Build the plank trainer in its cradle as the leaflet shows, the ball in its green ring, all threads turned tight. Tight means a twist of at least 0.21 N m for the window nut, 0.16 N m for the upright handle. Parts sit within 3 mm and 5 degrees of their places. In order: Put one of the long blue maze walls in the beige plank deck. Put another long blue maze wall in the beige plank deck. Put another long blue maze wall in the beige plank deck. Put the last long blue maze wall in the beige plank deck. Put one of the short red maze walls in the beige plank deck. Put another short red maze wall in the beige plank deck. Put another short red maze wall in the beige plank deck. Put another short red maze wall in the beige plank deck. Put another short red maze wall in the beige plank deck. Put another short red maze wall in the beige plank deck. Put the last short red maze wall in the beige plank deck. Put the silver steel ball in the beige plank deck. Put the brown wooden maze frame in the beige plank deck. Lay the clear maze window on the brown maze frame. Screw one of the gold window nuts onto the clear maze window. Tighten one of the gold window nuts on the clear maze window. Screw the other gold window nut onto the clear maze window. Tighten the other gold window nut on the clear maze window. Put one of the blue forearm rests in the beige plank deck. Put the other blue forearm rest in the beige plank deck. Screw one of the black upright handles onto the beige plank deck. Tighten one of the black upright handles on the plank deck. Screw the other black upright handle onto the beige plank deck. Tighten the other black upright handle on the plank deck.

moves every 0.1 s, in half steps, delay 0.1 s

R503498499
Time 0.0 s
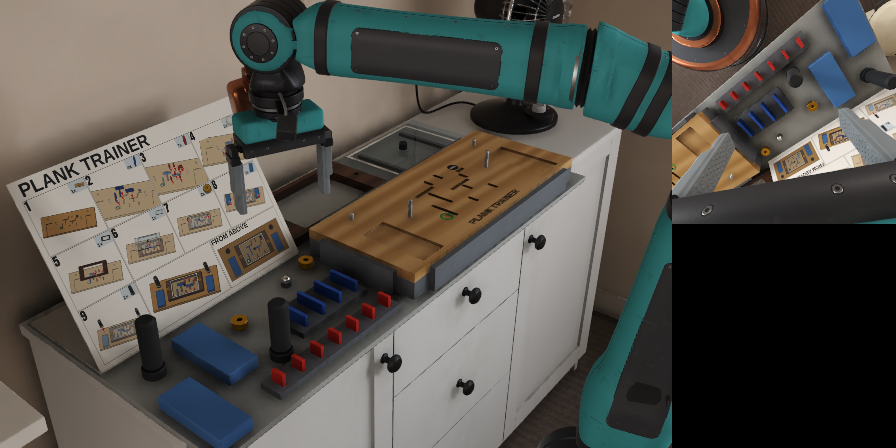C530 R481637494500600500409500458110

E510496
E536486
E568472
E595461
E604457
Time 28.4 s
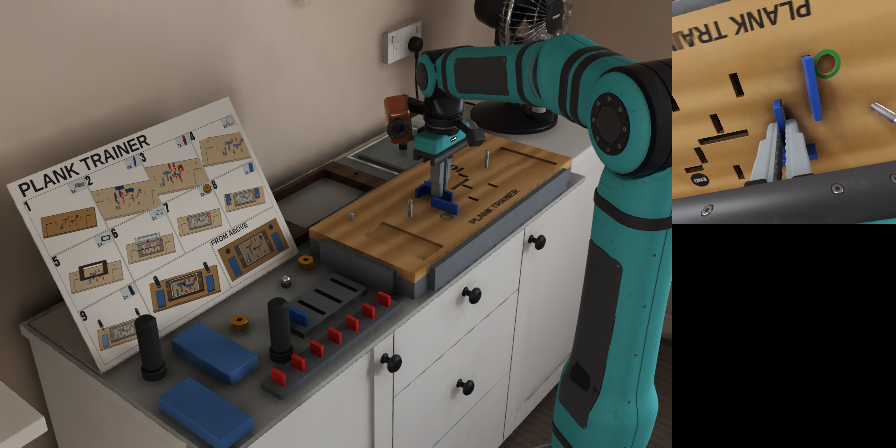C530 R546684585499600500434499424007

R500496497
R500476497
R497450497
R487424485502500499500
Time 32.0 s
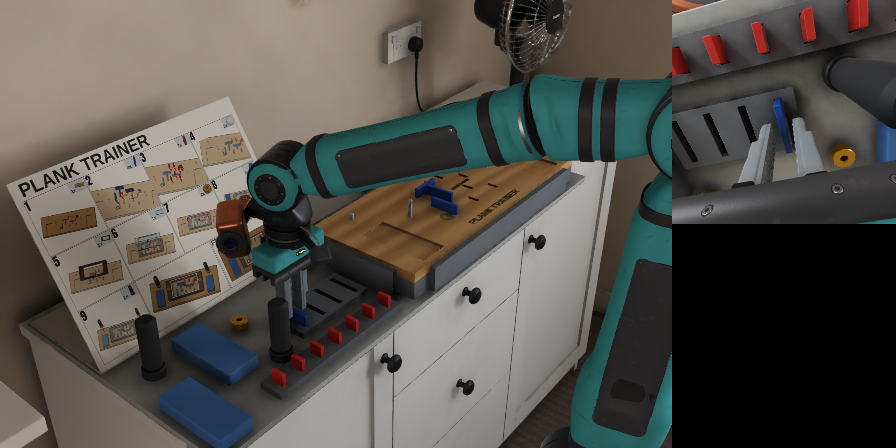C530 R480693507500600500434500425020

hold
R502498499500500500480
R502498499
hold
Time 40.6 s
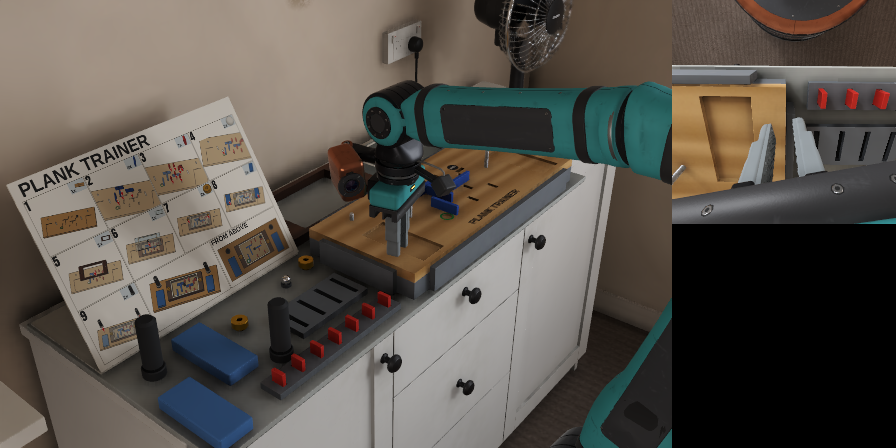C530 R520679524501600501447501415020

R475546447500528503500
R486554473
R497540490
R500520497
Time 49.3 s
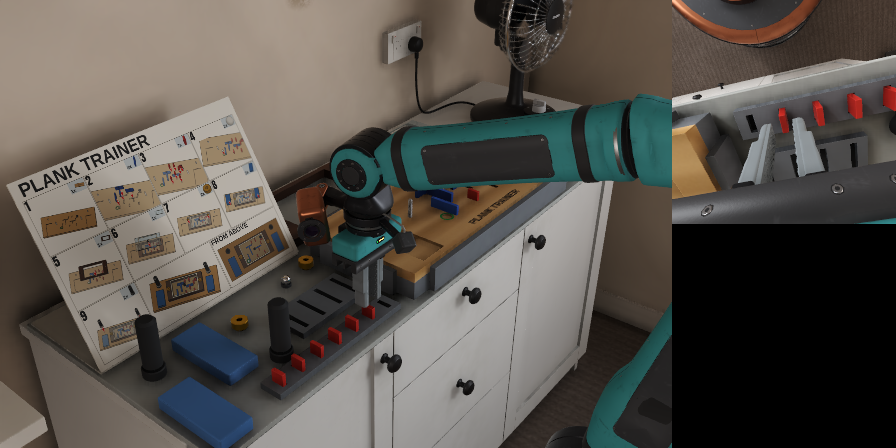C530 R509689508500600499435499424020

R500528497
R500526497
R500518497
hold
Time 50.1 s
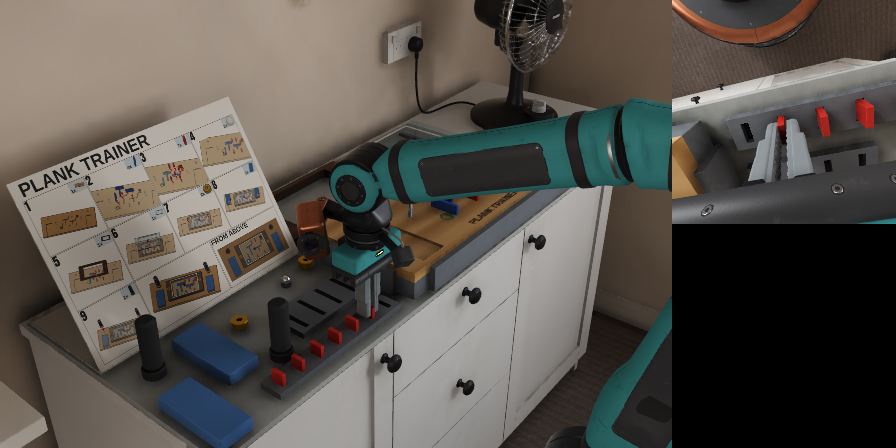C530 R509695508500600500434500425006

hold
R502492499
R502468499
R504438505
R512416529
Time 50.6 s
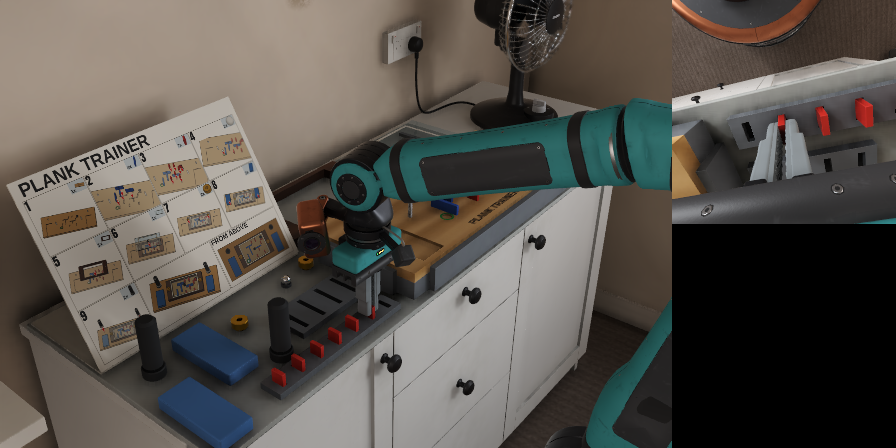C530 R509692508500600500434500425006

R522412557
R534432589
R539456608
R544472619
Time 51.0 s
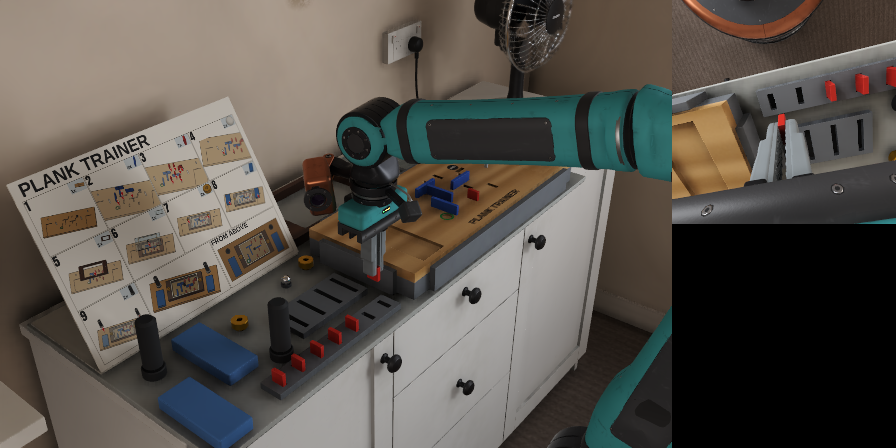C530 R513678519499600500434499425006

R544478622
R546480623
R545480624502500499500
R546478623
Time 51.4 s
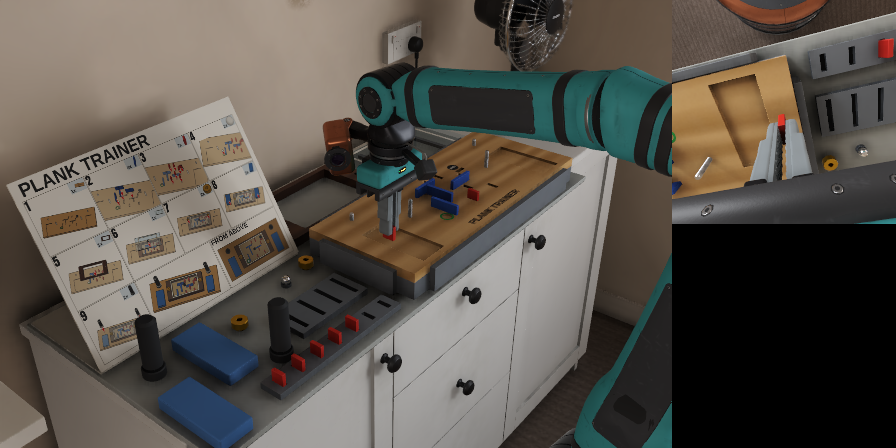C530 R520674538499600500434499425006

R546478623
R544478623
R544480623
R545480624
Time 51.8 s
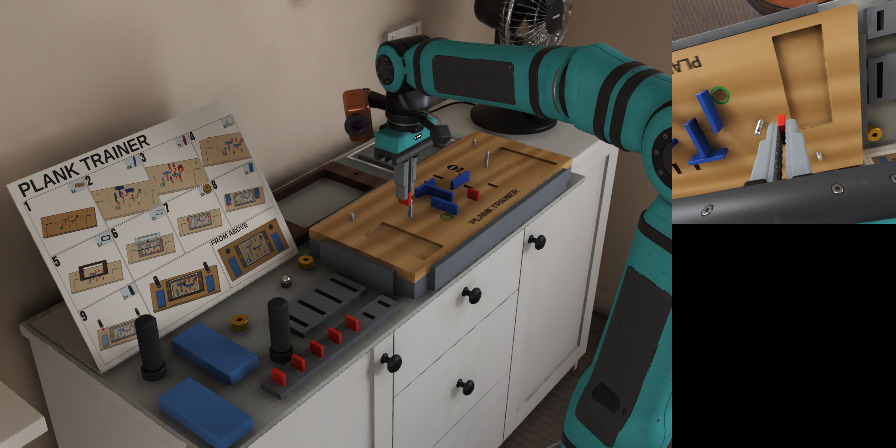C530 R528670561499600499434499425006

R547480623
R546482623
R544492620
R538526604
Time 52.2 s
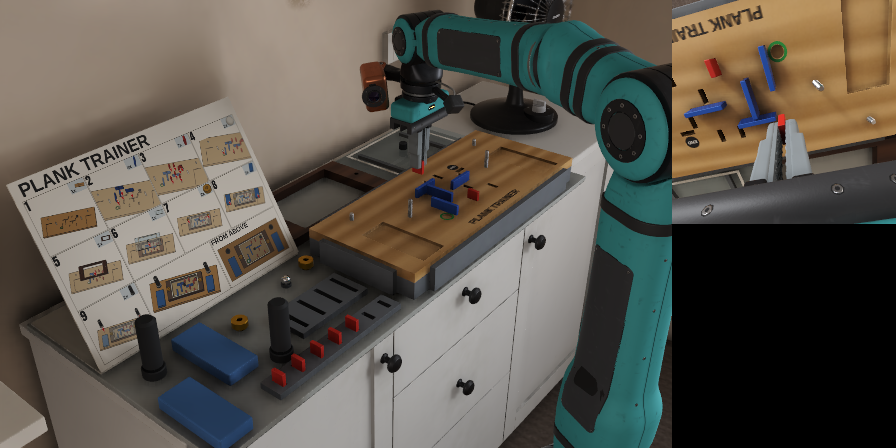C530 R537666586499600500434499425006

R529562580
R518580545
R509574519502498499500
R503546503
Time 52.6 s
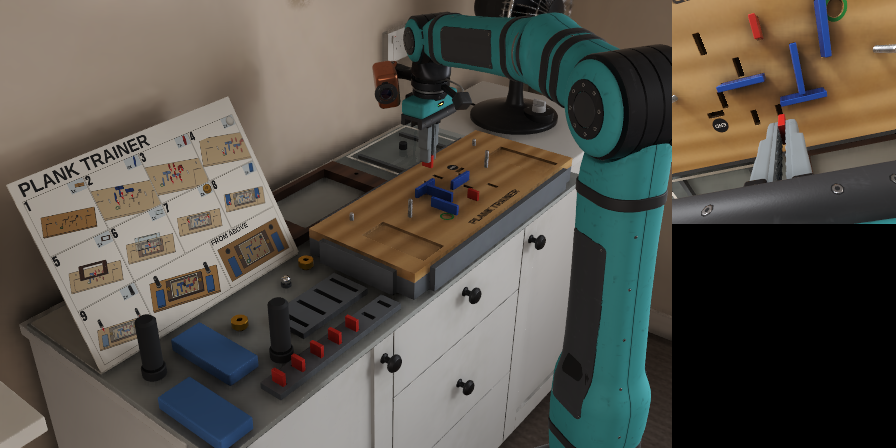C530 R542677599500600500434500425006

R501520499
hold
hold
hold
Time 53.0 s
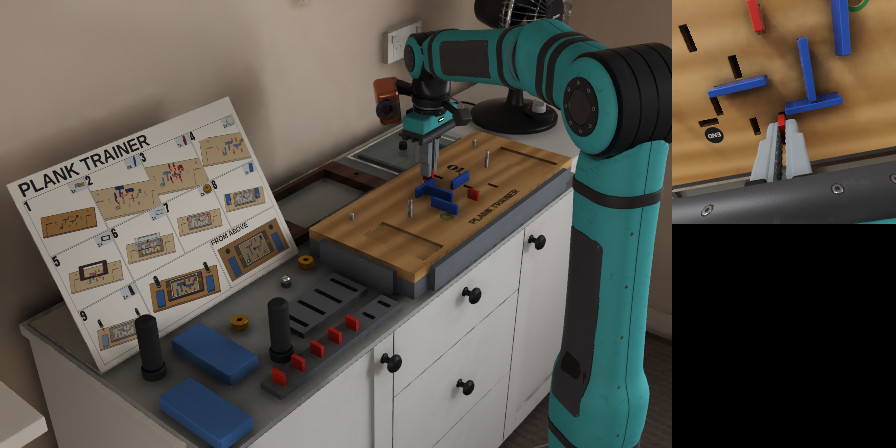C530 R542681599500600500435500424006

R499500498
R499504498
R499508498
R500510500
R500510500
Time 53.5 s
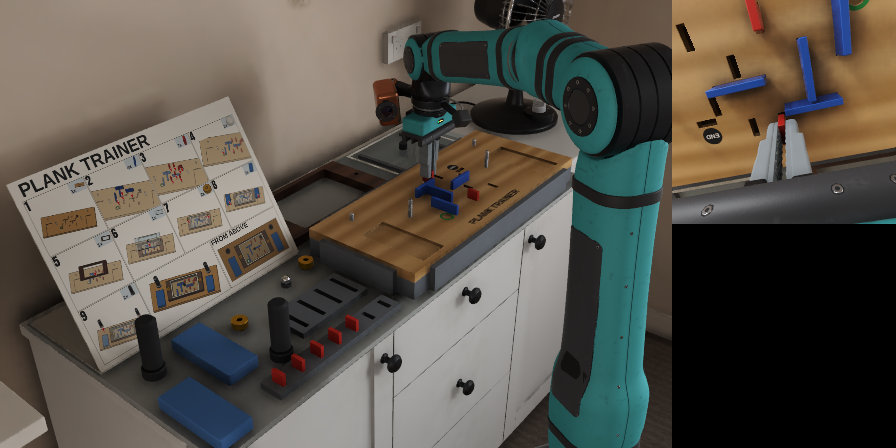C530 R542682599500600500435500424006

R500510500
R499510498
R499508499
hold
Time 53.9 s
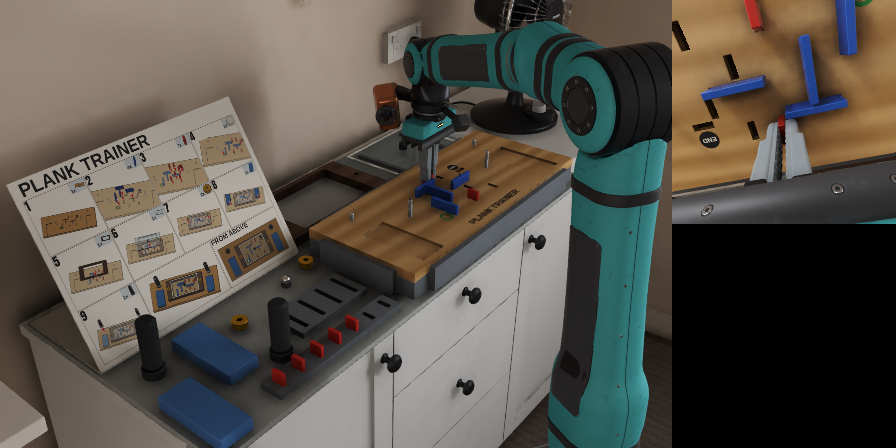C530 R542684600500600500435500424006

hold
R500498497
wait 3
R500498500500500500510
R500498500500500500509
hold
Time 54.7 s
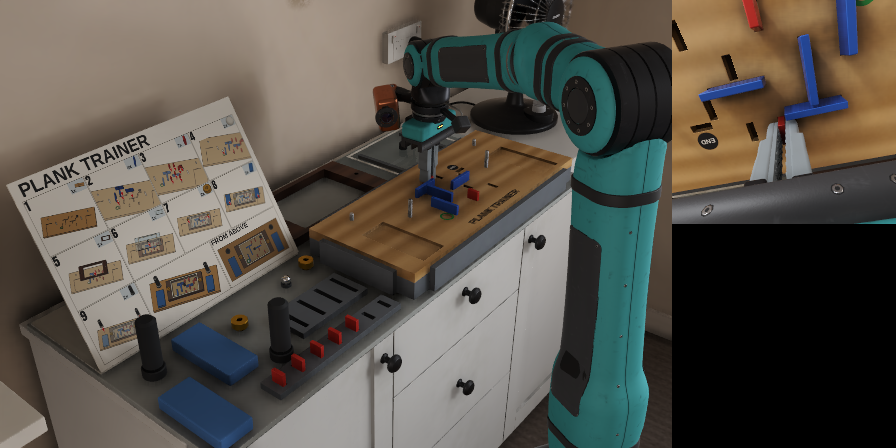C530 R542685599500600500435500424014

hold
R500492497
R500468497
R499438493
R490414471
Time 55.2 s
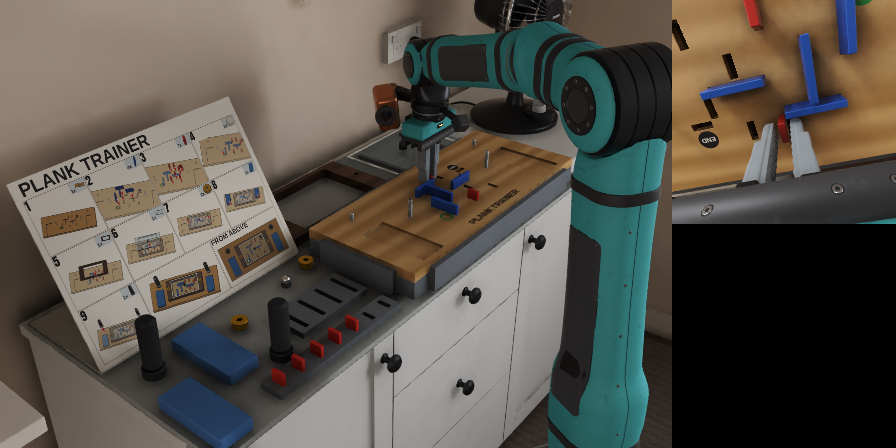C530 R542682600500600500435500424015

R480412443
R465442411
R457476389
R453506377
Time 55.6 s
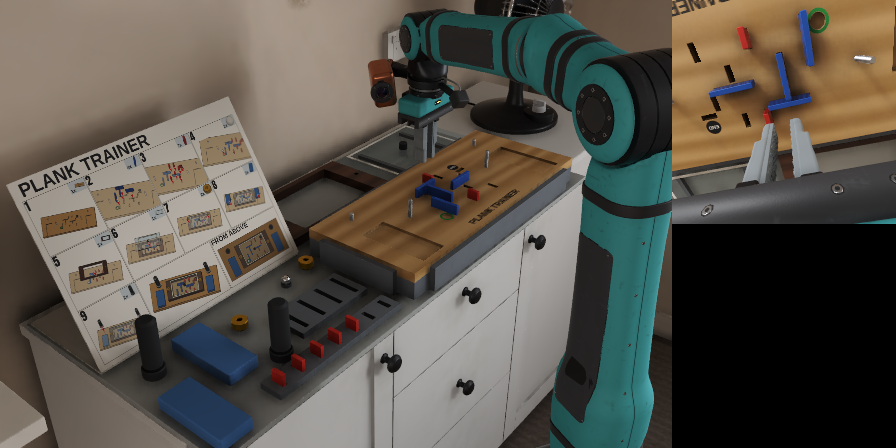C530 R538669591500600500435500424015

R452516375498500501505
R452520375
R452522375
R454522373
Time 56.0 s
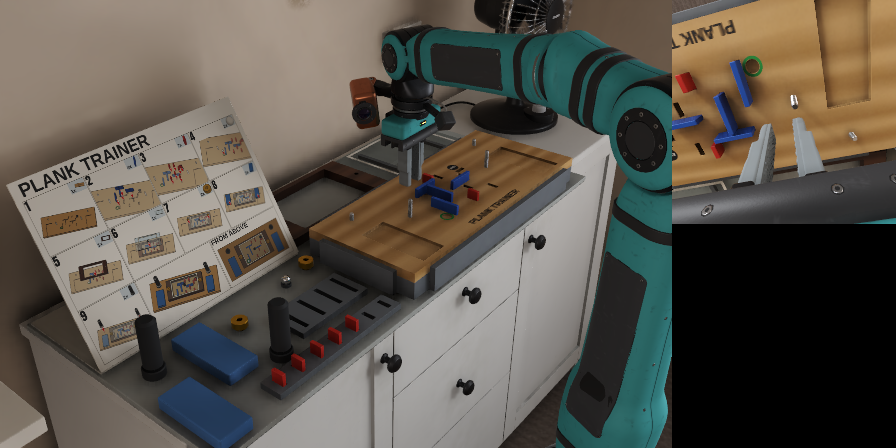C530 R530671569500600500435500424020

R453520373
R453520373
R452520375
R452520375
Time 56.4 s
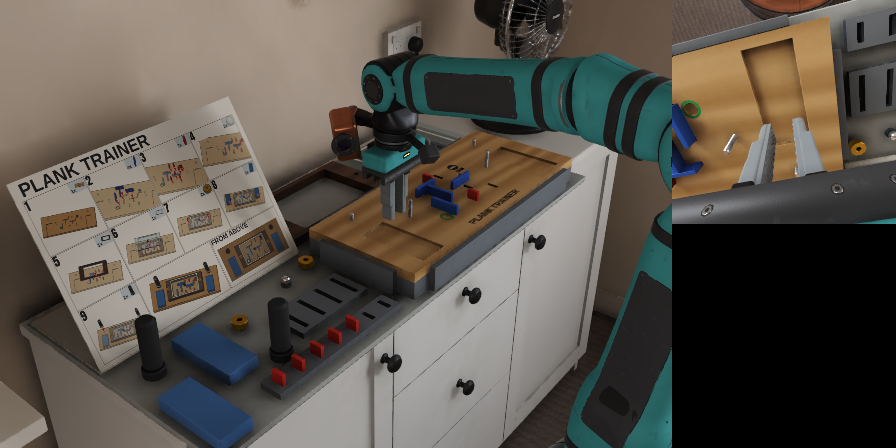C530 R520676544500600500435501424020

R450520373
R451520373
R452520372
R452522375498500501500
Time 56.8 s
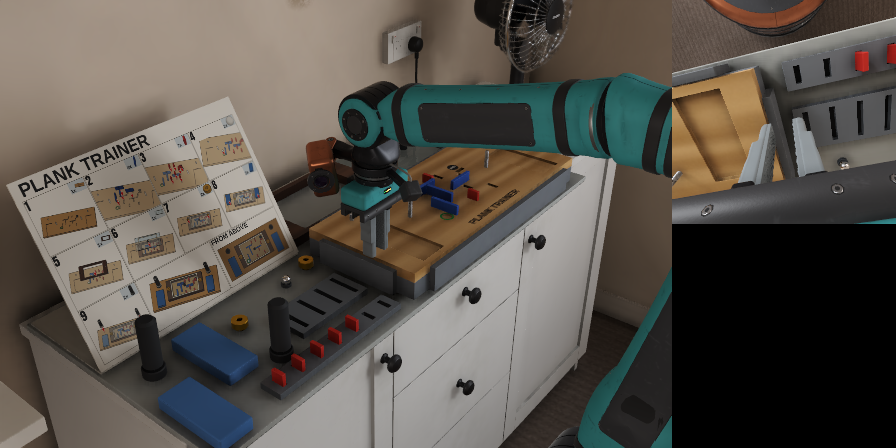C530 R511680521500600501435501424020

R455524381
R465538409
R479548444
R491540474
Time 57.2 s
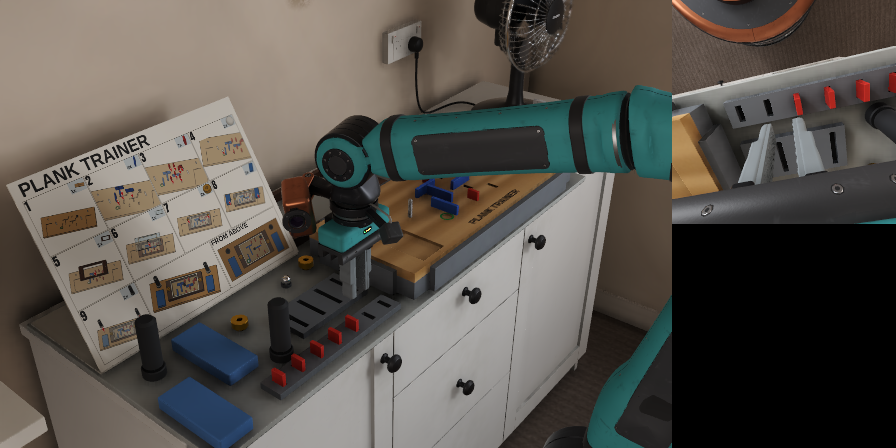C530 R504684504500600501435501424020

hold
hold
hold
R502510499
